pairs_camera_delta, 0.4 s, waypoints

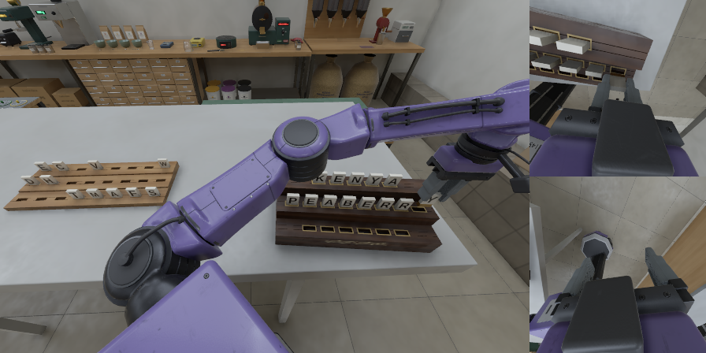R 636 247 -4, 0 69 72, 58 59 -57, 94. L 392 40 459, 0 69 72, 100 3 -3, 29. Base. Head 45 46. Camera 1555, 0 -69 -72

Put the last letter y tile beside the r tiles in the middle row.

R: position x=+0 y=+0 z=+0 | L: position x=+1 y=+7 z=+8 rotation rx=-0.4 ry=+0.5 rz=+0.2 grip=-15 | base forward=+0 left=+0 turn_left=+0.0 | head pan=-0.2 tilt=-0.1
